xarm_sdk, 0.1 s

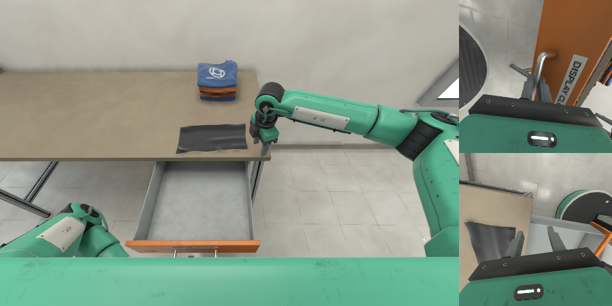R 565 -112 885, 0 0 -100, -94 -34 0, 51. L 221 131 692, 75 1 -67, 67 1 75, 12. Base. Head 0 52. Camera 130 0 1408, 61 0 -79, 0 -100 0
right.set_servo_cartesian([565.1, -112.2, 885.5, -179.8, 0.2, -69.9])
right.set_gripper_position(394)
left.set_servo_cartesian([220.9, 130.6, 691.8, 131.8, -0.2, 90.7])
left.set_gripper_position(92)
base.move(0.0, 0.0, 0.0)
head.move(-0.1, 51.9)

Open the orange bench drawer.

right.set_servo_cartesian([565.2, -112.4, 885.4, -179.8, 0.3, -69.9])
left.set_servo_cartesian([214.6, 129.7, 692.3, 131.8, -0.3, 90.5])
left.set_gripper_position(1)
base.move(-0.1, 0.0, 0.0)
